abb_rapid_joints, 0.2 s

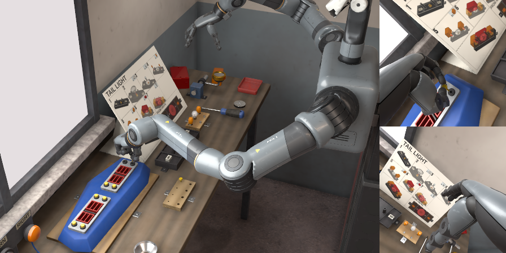R joints 59 80 -30 104 -104 84 -144, 561 -231 359, 0 0 -100, 100 0 0, 96, tips 17 -13 122, 29 106 123, 6 107 125, -18 107 121. L joints 49 44 -47 79 65 -49 4, 711 160 92, 3 -9 -100, -84 54 -7, 0, tips 17 -34 107, 25 -56 109, 6 -45 63, -13 -42 57. Torso joints 704. Base. Camera 129 1464 1181, 23 -80 -56, -96 -28 1
T_ROB_R: MoveAbsJ [58.8,79.6,-30.5,104.3,-104.4,83.5,-143.7], vmax, fine, tool0;
T_ROB_R: g_MoveTo 96.0;
T_ROB_R: Set_thumb [16.8,-12.7,121.9];
T_ROB_R: Set_index [29.1,106.0,123.5];
T_ROB_R: Set_middle [5.6,107.0,124.6];
T_ROB_R: Set_ring [-18.0,106.8,121.1];
T_ROB_L: MoveAbsJ [48.5,44.1,-47.3,79.3,64.8,-49.0,3.8], vmax, fine, tool0;
T_ROB_L: g_MoveTo 0.1;
T_ROB_L: Set_thumb [17.4,-33.9,107.4];
T_ROB_L: Set_index [24.7,-55.9,108.9];
T_ROB_L: Set_middle [5.6,-45.0,63.1];
T_ROB_L: Set_ring [-13.5,-42.0,56.9];
Set_torso [703.8];
Set_base [0.0,0.0,0.0];

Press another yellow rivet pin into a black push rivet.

T_ROB_L: MoveAbsJ [48.2,43.9,-47.4,79.2,64.6,-48.6,3.7], vmax, fine, tool0;
T_ROB_L: g_MoveTo 0.4;
T_ROB_L: Set_thumb [18.3,-38.6,105.4];
T_ROB_L: Set_index [24.7,-51.1,106.0];
T_ROB_L: Set_middle [5.6,-45.0,63.0];
T_ROB_L: Set_ring [-13.3,-41.7,57.2];
